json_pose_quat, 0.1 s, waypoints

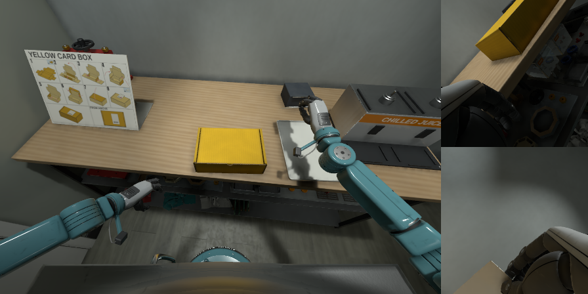R 607 -293 930, 85 4 -52, 52 2 85, 0, tips 15 44 123, 21 55 125, 5 55 125. L 344 241 742, 12 -7 -99, -86 49 -14, 52, tips 15 -13 124, 21 -81 126, 4 -80 125. Base. Head 0 54. Camera 150 -2 1329, 58 0 -81, 0 -100 0
{"right": {"position": [0.607, -0.293, 0.930], "rotation": [0.339, 0.603, 0.630, 0.353], "gripper": 0.000, "thumb": [0.015, 0.044, 0.123], "index": [0.021, 0.055, 0.125], "middle": [0.005, 0.055, 0.125]}, "left": {"position": [0.344, 0.241, 0.742], "rotation": [0.033, -0.502, 0.862, -0.059], "gripper": 0.052, "thumb": [0.015, -0.013, 0.124], "index": [0.021, -0.081, 0.126], "middle": [0.004, -0.080, 0.125]}, "base": [0.000, 0.000, 0.000], "head": [0.000, 0.950]}

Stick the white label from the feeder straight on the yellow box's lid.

{"right": {"position": [0.607, -0.291, 0.930], "rotation": [0.341, 0.605, 0.628, 0.352], "thumb": [0.016, 0.049, 0.121], "index": [0.021, 0.052, 0.123], "middle": [0.005, 0.053, 0.124]}, "left": {"position": [0.344, 0.242, 0.742], "rotation": [0.036, -0.498, 0.864, -0.062], "gripper": 0.051, "thumb": [0.015, -0.014, 0.124]}, "base": [-0.025, 0.043, -0.078], "head": [0.003, 0.950]}
